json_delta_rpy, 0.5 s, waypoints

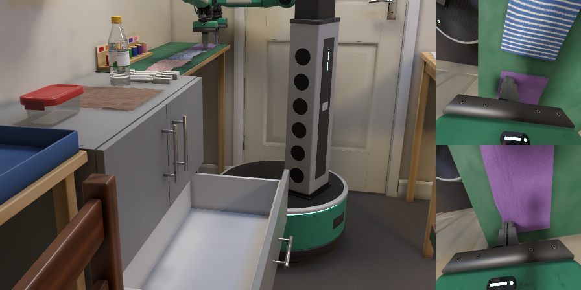R 574 -269 813, 0 0 -100, 91 41 0, 0. L 491 -82 814, -1 0 -100, 91 41 -1, 0. Base. Camera -1031 1769 1127, 58 -75 -32, -79 -62 0

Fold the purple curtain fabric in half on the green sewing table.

{"right": {"position": {"x": 2.0, "y": 0.7, "z": 7.5}, "rotation": {"roll": 0.1, "pitch": 0.0, "yaw": 0.0}, "grip": 0.05}, "left": {"position": {"x": 2.5, "y": 1.0, "z": 7.7}, "rotation": {"roll": 0.1, "pitch": 0.1, "yaw": 0.1}}, "base": {"forward": 0.1, "left": 0.0, "turn_left": 0.0}}
